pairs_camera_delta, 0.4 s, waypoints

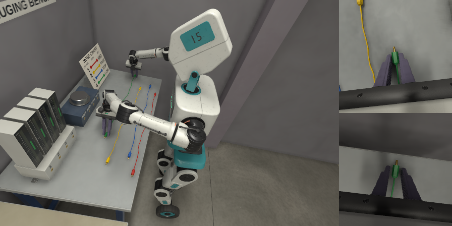R -320 -347 1630, -12 43 89, 98 20 4, 29. L -399 128 1121, -20 90 39, -98 -20 -4, 18. Base. Camera 946, 18 -71 -69

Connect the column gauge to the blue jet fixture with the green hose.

R: position x=+0 y=-3 z=-3 rotation rx=+0.0 ry=+0.0 rz=+0.0 grip=-29 | L: position x=+1 y=-3 z=-3 rotation rx=+0.1 ry=+0.0 rz=+0.1 grip=-18 | base forward=+0 left=+0 turn_left=+0.0
